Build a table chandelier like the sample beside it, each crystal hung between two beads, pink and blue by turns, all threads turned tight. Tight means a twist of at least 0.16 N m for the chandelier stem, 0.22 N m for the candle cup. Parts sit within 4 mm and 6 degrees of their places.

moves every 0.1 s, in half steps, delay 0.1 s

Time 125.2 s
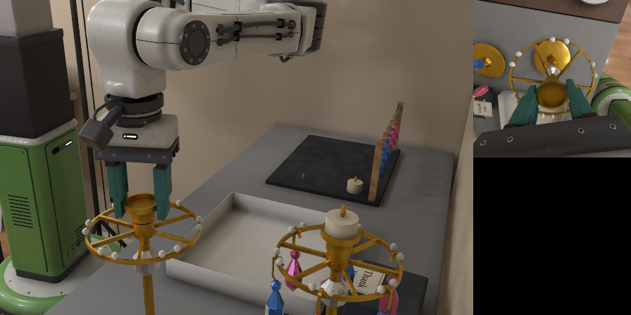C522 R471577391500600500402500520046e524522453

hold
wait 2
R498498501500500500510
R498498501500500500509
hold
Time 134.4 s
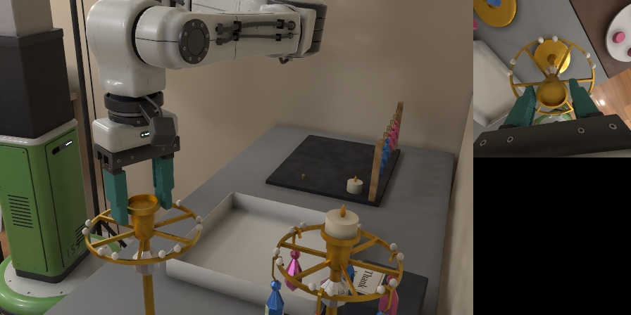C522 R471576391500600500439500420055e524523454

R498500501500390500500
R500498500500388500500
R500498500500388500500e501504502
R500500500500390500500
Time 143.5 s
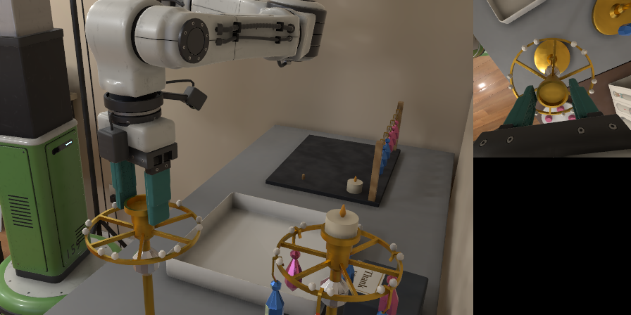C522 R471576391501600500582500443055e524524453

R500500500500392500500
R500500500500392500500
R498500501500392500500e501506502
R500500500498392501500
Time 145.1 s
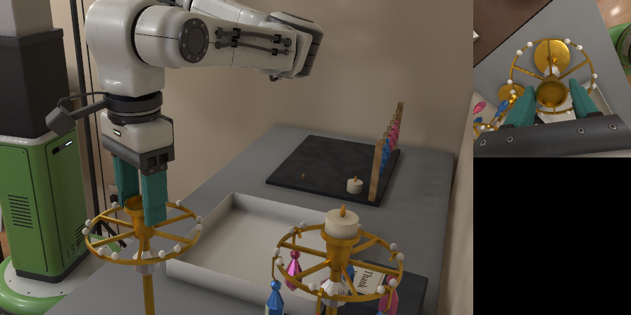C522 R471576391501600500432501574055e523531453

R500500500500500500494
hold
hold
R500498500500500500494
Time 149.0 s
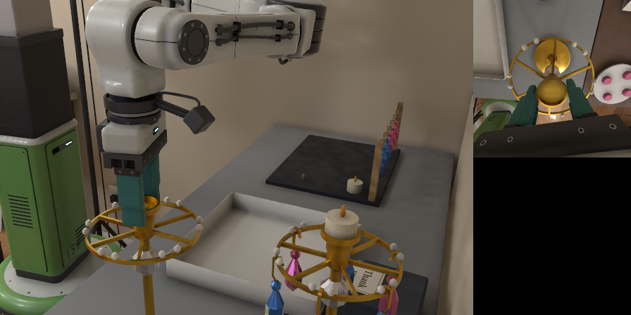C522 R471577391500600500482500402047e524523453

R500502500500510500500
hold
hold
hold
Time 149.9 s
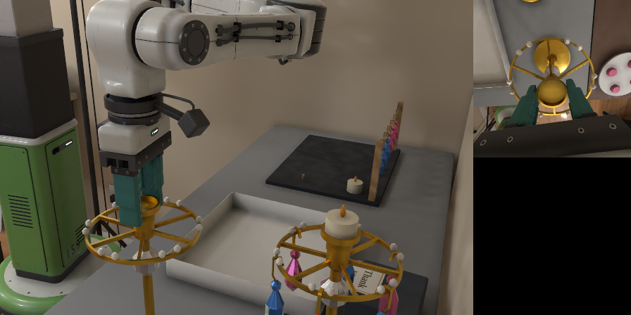C522 R471577391500600500463500407046e524523453

R500502500500512500504
R500502500500508500500
hold
hold
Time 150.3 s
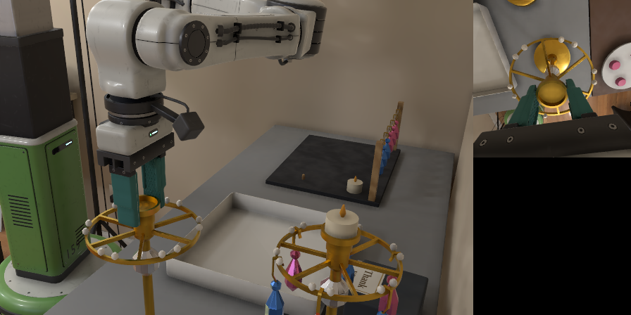C522 R471577391500600500457500410045e524523453

hold
hold
R500500500500502500513
hold
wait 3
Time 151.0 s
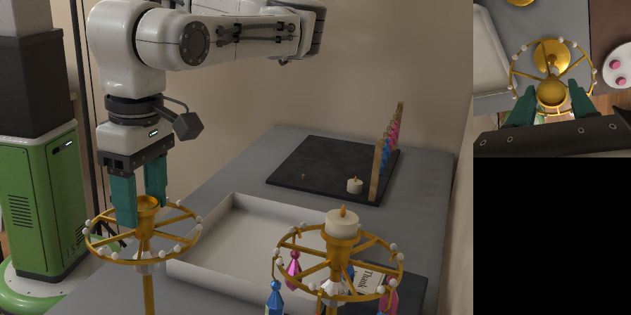C522 R471577391500600500456500410057e524523453

hold
R498482501
R498450501
R511434515500498500500e514460508
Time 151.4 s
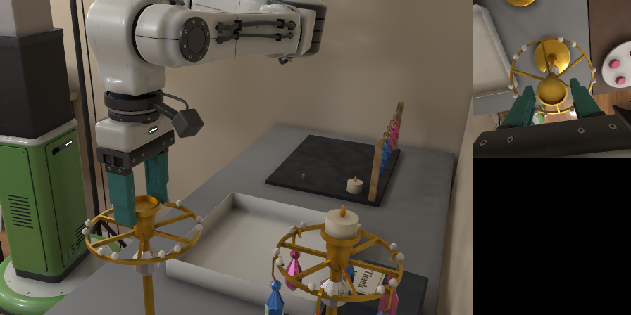C522 R471574391500600500456500410058e524523453

R532446539499490498500e538468529
R553472564500482500494
R567496579500478500500e574504571
R572508588500476500500e574506584
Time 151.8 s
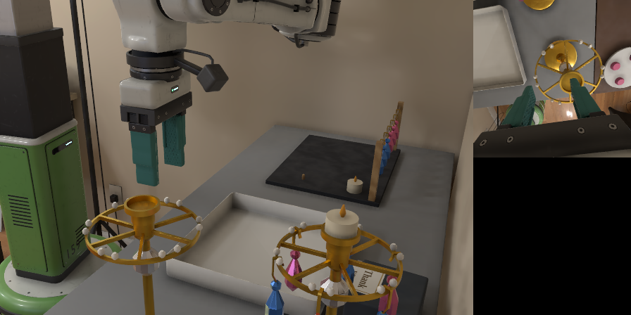C522 R478565400500600499464500407058e531518459

R574510591500476500500e573508594
R574510591503476501494
R574512591503474501494
R573512589500474500494
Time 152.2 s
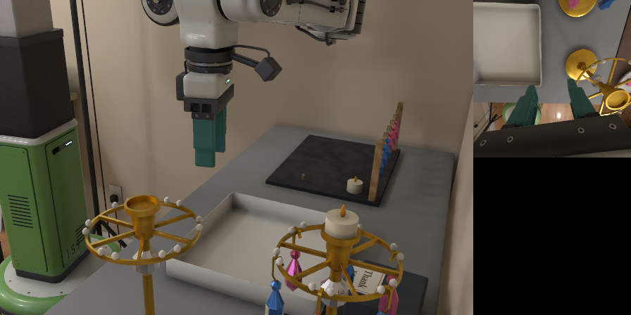C522 R496568422500600500483500401046e549521484

R576512590500476500494e544512611
R576512590502476499494e539508614
R573512589502476499494e531506616
R573512589503476501494
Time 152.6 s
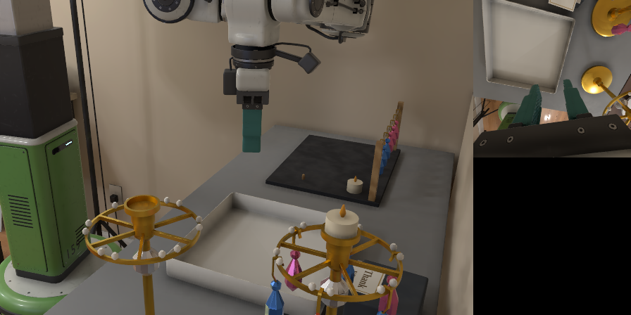C522 R510571438501600499499499400034e556522502

R573506589501476502496
R573512589500476500500
R573512589500474500500e495508626
R573512589502474499500
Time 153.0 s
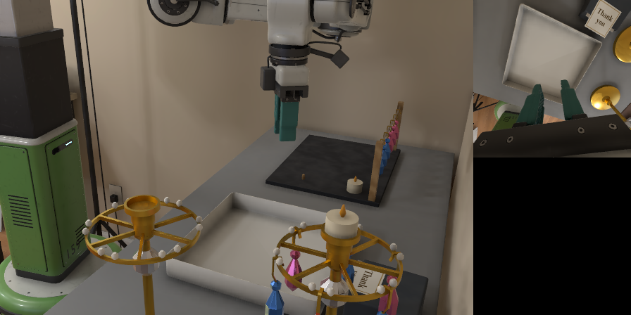C522 R525573457500600499517499401030e559526529

R576512590502476499500
R575512588500476500500
R573510589500476500500
R573510589502476499500e460502602
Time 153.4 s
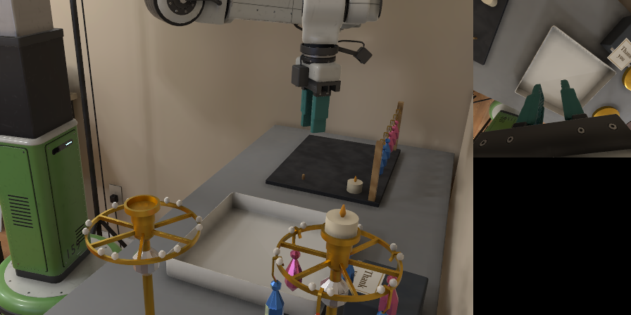C522 R541575476500600499535499406030e555528554

R573512589502476499500e457498592
R575510588500476500500e454500585
R575510588500474500500
R573510589500474500500
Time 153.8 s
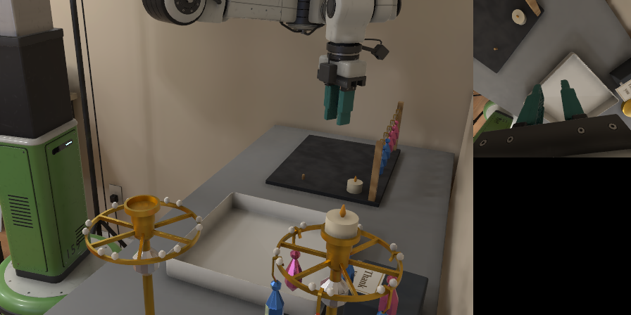C522 R557578495500600499551500414030e545529575

R573512589500476500500
R573512589502476499500
R575510588502476499500e468496537
R575510588500476500500e471494533
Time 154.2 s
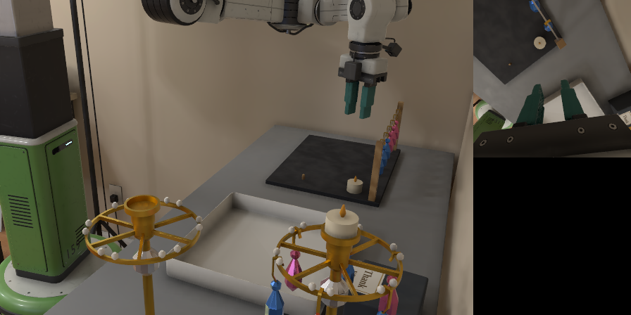C522 R572580514500600500566500425030e536531587

R573510589499476498500e476496526
R573512589502474499500e480498521
R573510589502474499500e488498512
R575512588502476499500e494498506
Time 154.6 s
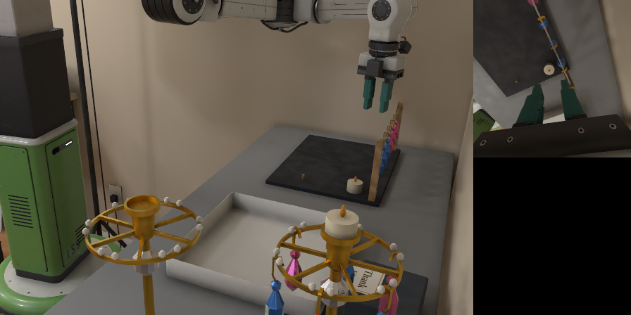C522 R588583533500600500578500438030e531530592

R575514588499476498500e500502500
R561534573499476498500e502510496
R540566548502476499500
R520570523502482499500
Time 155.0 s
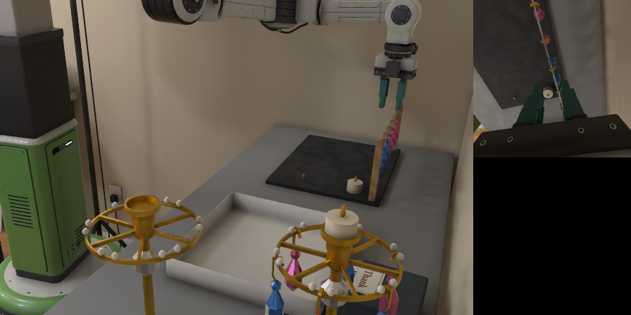C522 R602588550500600499588500453030e530531593

R508540507
hold
R499500498
hold
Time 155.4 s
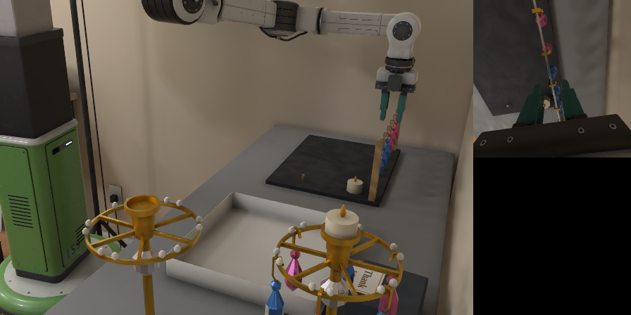C522 R603596552500600500591500458030e531536592

hold
hold
R501500497
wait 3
R497504499
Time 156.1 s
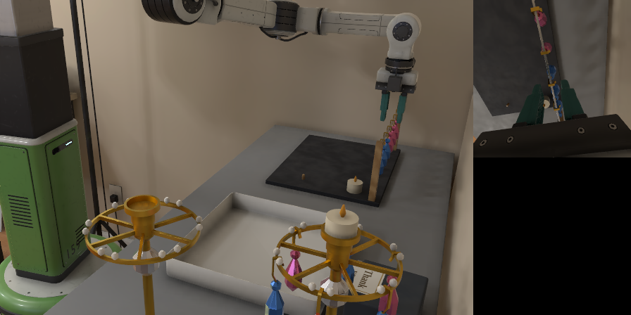C522 R603596552500600500591500458030e531536592

R497512499
R498516501
R498516501
R498516501
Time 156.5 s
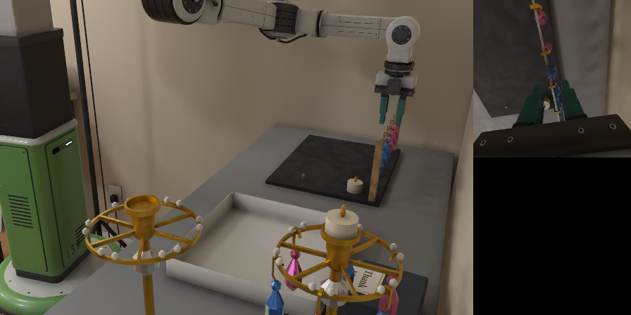C522 R603599552500600500591500458030e530537591

R498514501
R500508500
R500502500
hold
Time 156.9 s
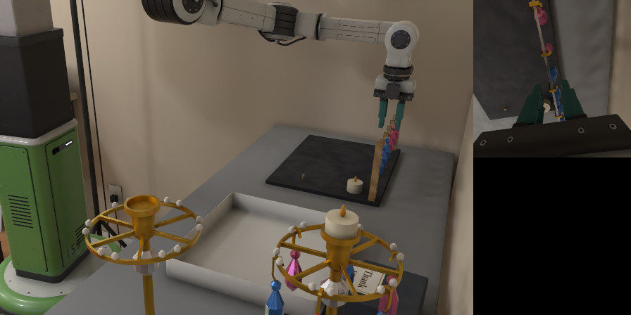C522 R603601552500600500591500458030e530539591

R500500500500500500494
hold
hold
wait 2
R500498500500500500494
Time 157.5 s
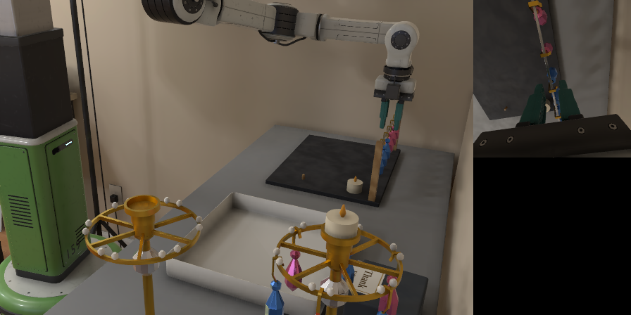C522 R603601552500600500591500458024e530539591

hold
R500498500500500500494
hold
R497500499500500500496
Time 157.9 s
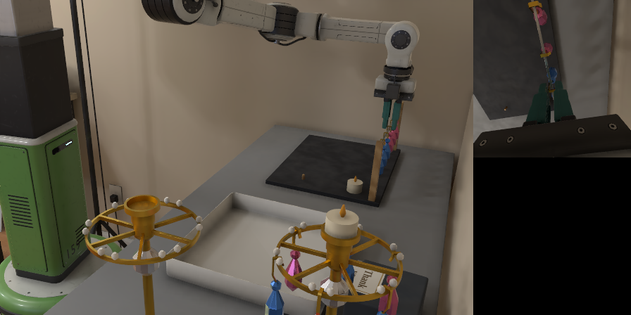C522 R603601552500600500591500458012e530539591

hold
R500500500500500500496
R500498500
R500492500
R500484500
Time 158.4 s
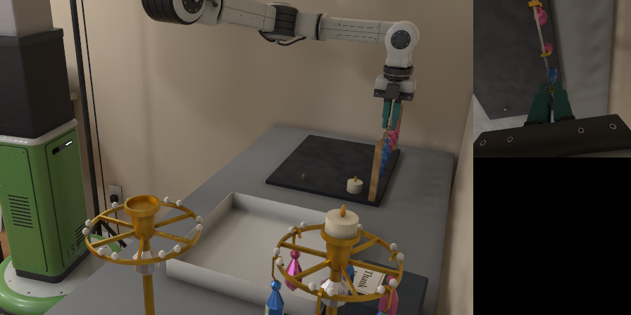C522 R603601552500600500591500458011e530539591

R500480500
R500482500
hold
R500496500
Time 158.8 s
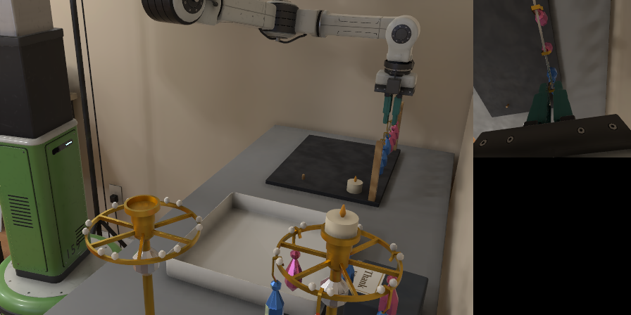C522 R603597552500600500591500458011e530537592

hold
hold
R476490510
R449480516e462488538
R429474497500496500500
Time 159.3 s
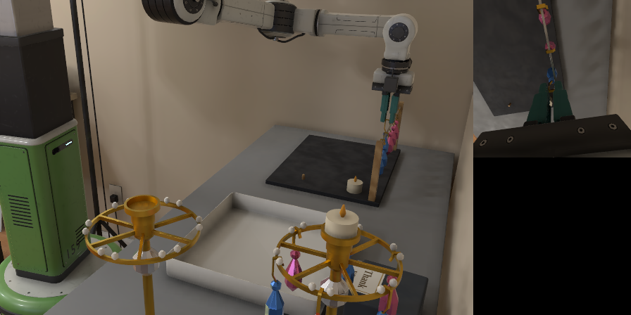C522 R600596553500600500591500458011e529537593

R420474466
R418480439499494503500
R420486426498494501500
R420492419500492500500e501508497
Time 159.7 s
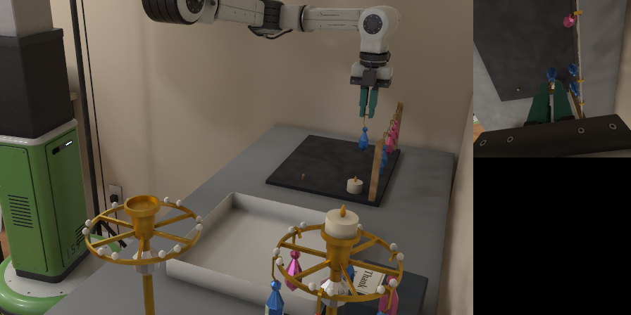C522 R584591545501600500592499461011e521536600

R419492417501492502500e508506493
R421490416499494503500e515508486
R422490418499494503500e521510481
R422492418498492501500e525512476
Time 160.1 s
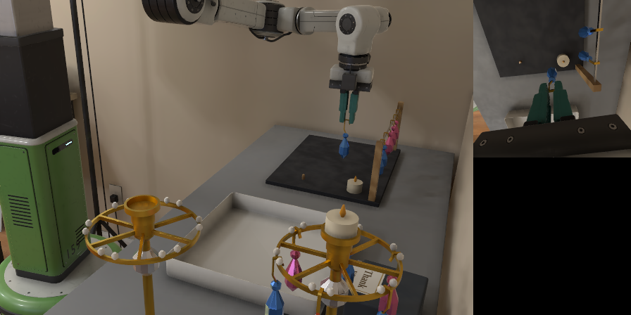C522 R567590528501600500594499466011e522538598

R422492418500492500500
R422492418500494500500e541506460
R423490420498494501500e550478455
R421490421499492503500e556476449
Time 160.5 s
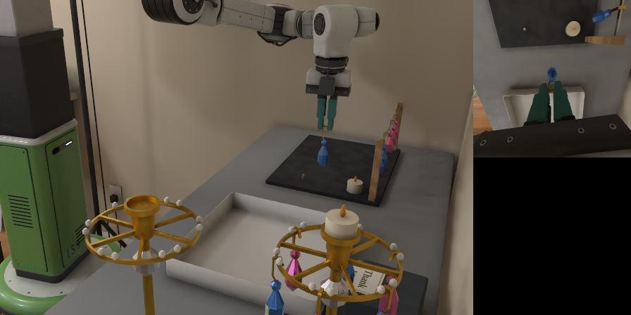C522 R551588511501600500596499471011e529540592

R421490421501492502500
R423492420500494500500
R423492420498494501500e560488409
R423490420498492501500e563472401
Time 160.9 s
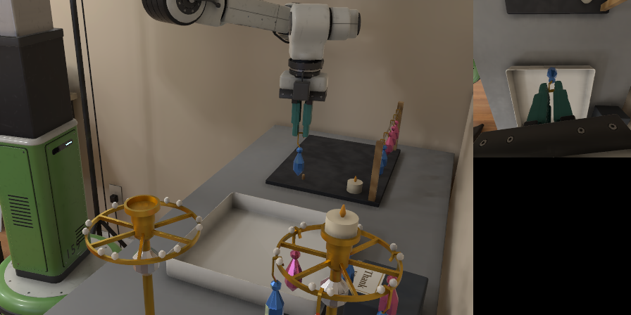C522 R535586494501600500597499476011e542538578

R423490420500492500500e559482382
R421492421500492500500e549502374
R423492420498492501500e536506363
R423490420498494501500
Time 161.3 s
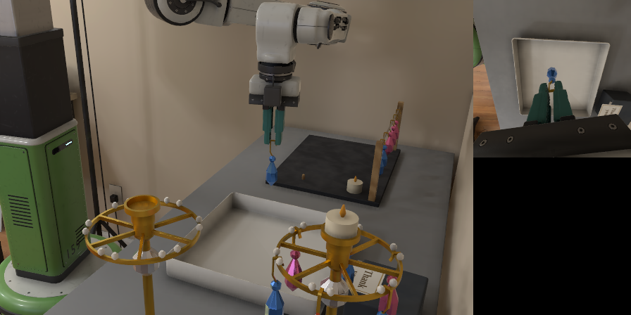C522 R518584477501600500598499481011e554534554

R422490418500494500500
R420490419500492500500e506498351
R421492421500492500500e501468358
R423492420498492501500e488462364
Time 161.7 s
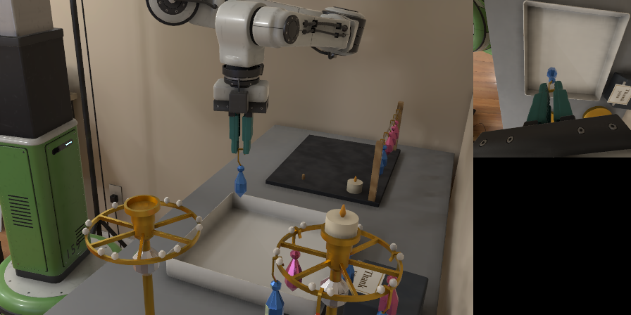C522 R502583460501600500599499486011e558535523

R423490420498492501500e473478367
R423490420498494501500e460494373
R423492420498494501500e454496381
R421492421498492501500e445496386
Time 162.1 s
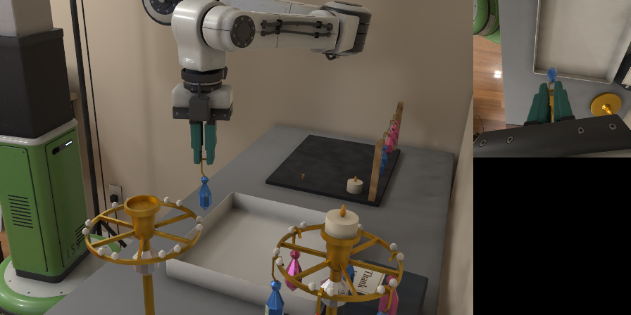C522 R486581443501600500600499491011e553529494

R421492421500492500500e443494394
R420492422500494500500e434496399
R421492424498494501500e430492409
R418494427498494501500e428494417
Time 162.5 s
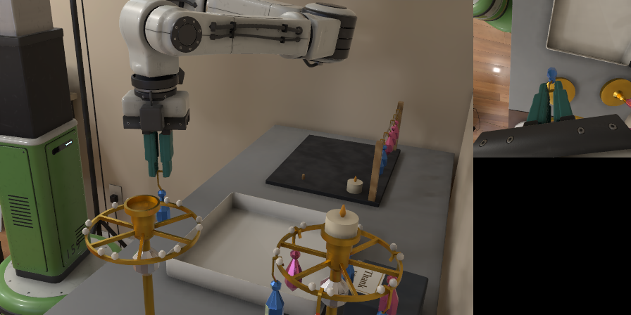C522 R469579426501600500600499497011e541528471

R416494428498492501500e425494423
R415496427498492501500e421492428
R421498424498494501500
R435500413500494500500
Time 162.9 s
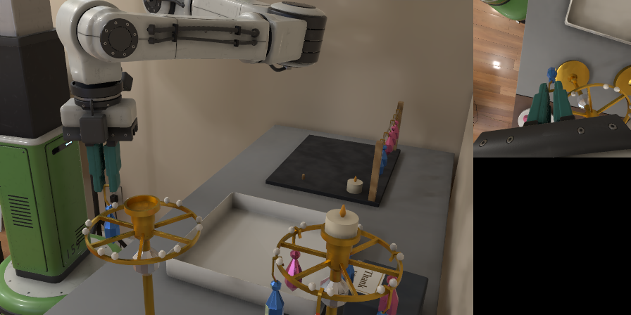C522 R451578411500600500600500502011e525527454

R454500406500492500500
R489500409498492501500
R516498424497492499500e473490486
R521498453e490490494
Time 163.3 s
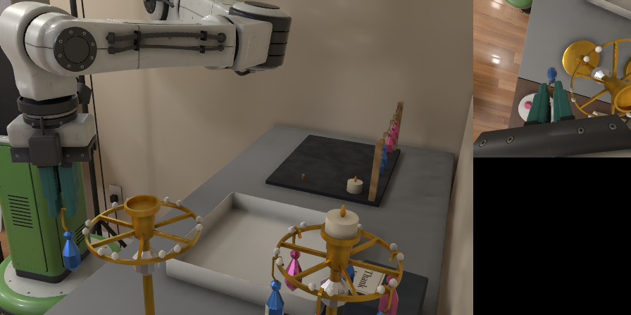C522 R444578392500600501600500508011e509526444

Re500494500
hold
hold
hold
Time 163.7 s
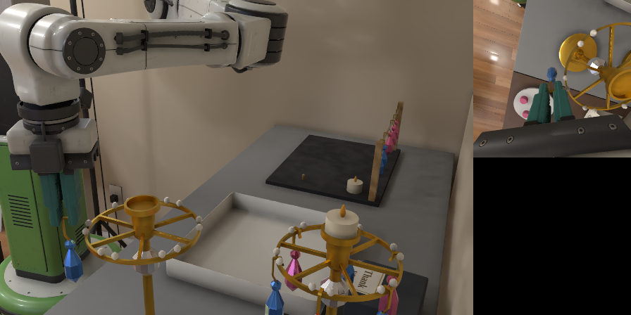C522 R446578388501600500600500509011e508525443

hold
R501500502
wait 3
R513500502
R523500503
R527498503501498502500
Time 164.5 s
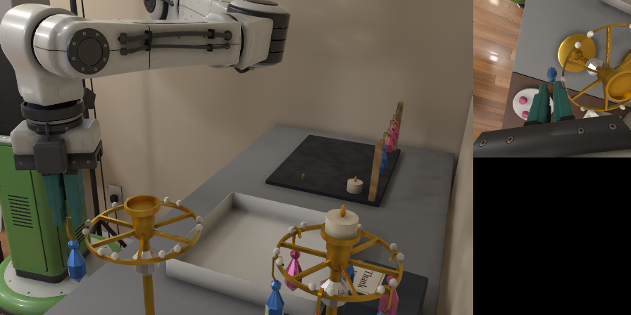C522 R448579389501600500600499509011e509525444

R524500502
R517508502
R508516502
R501520502
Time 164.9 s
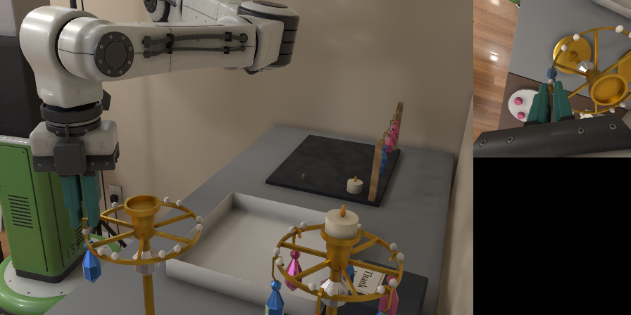C522 R452580389500600500600500510011e512526446

R500518500
R499512498
hold
hold
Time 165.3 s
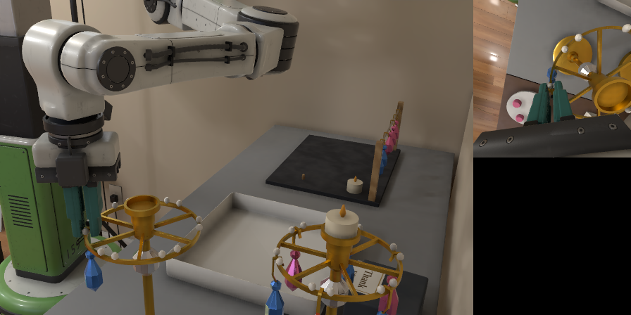C522 R452583389500600500600500510011e512528446

hold
hold
R498500501500500500515
hold
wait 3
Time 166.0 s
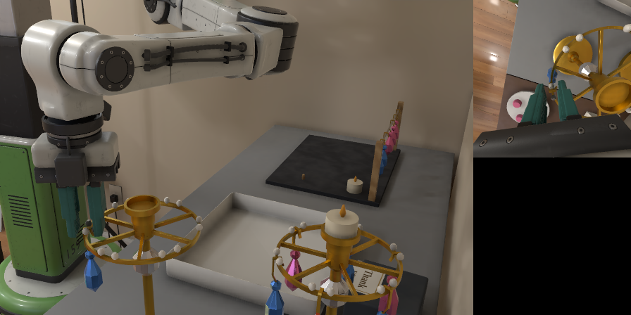C522 R452583389500600500600500510026e512528446

hold
R500482500
R500450500e504466500
R510430508498500501504
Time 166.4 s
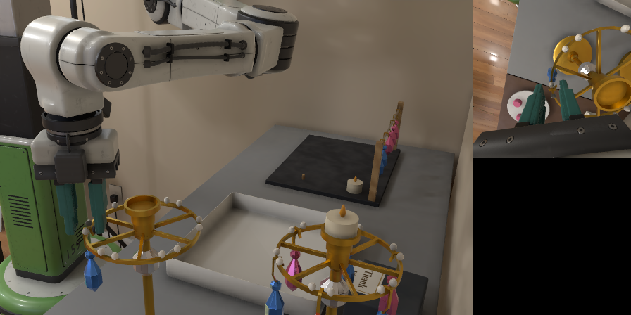C522 R452580389500600500600500510026e512528446

R523428524500502500500
R544446544500504500500
R564472562500506500500
R577492573502508499500e584502564
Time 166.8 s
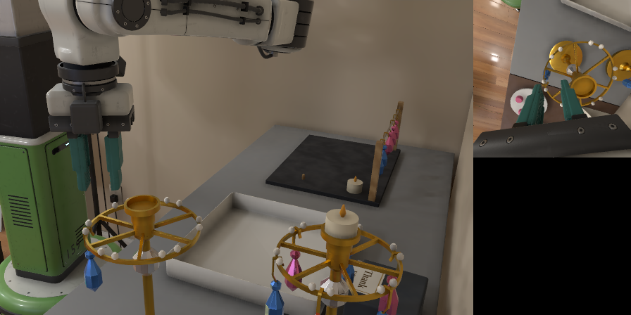C522 R459567396500600499600500508030e518520449

R580500578502508499500e580504569
R579502579502508499500e576502574
R579506579502508499500
R580506578502510499500
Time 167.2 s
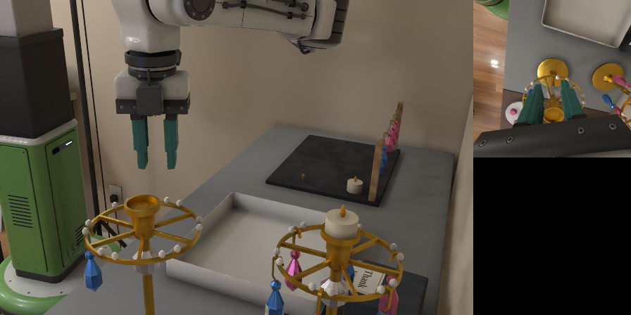C522 R475568412500600500600500502030e535521463

R580508578501510502500
R579510576501508502500e561512601
R578510577502508499500e554488605
R578510577502508499500e546474607
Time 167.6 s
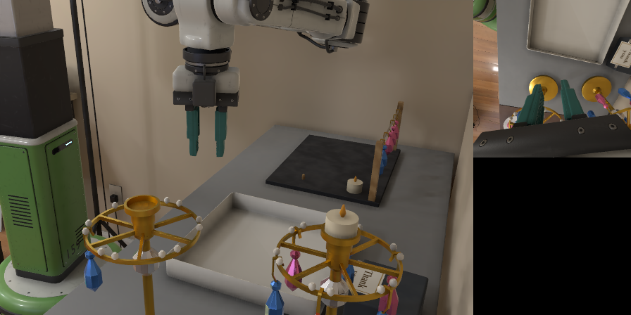C522 R492570428500600500600500495030e549524483

R579512579502508499500e543484616
R579516579500508500500e531506616
R579510576500508500500e523510619
R579510576500508500500e514510619
